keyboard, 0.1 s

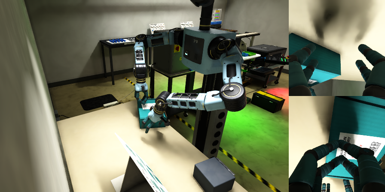R -23 578 1046, 1 99 -11, 95 2 30, 0, tips 19 -1 129, 19 7 131, -19 9 133, -19 3 126. L 35 620 840, -26 92 30, -75 1 -67, 80, tips 18 48 131, 19 -48 131, -19 -48 132, -19 49 131. Base. Camera 689, 0 46 89, 100 1 0

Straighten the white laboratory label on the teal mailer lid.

R> d4 w24 k3 e2 l1 L> w1 e1
